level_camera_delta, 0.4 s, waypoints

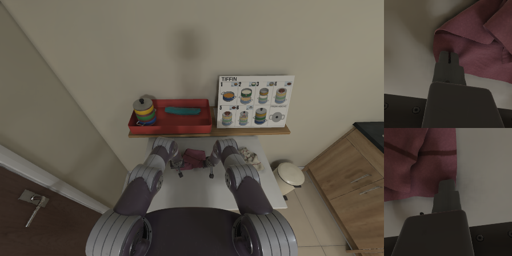R 109 994 511, -13 94 32, 97 5 23, 0. L -105 989 492, -4 98 21, 99 1 16, 2. Base. Head 0 48. Camera 1012, 0 74 67, 100 0 0

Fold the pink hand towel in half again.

R500501500500500500500 L495501500500501501499 B500500500
